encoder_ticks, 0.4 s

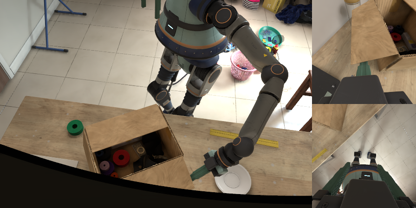R joints 136 7 -87 90 -44 97 -93, 282 33 1251, 0 0 -100, 0 -100 0, 80. L joints 50 82 -65 64 131 -44 -56, 504 579 951, 67 -23 -71, -28 -96 5, 0. Torso joints 393. Camera 806 759 1860, -36 -46 -81, -80 60 1
3590,2128,1057,3075,1543,3149,994,80,2613,2982,1311,2778,3540,1549,1409,0,393

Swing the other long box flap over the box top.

3590,2128,1057,3075,1543,3149,994,80,2704,3009,1366,2787,3435,1435,1505,0,393
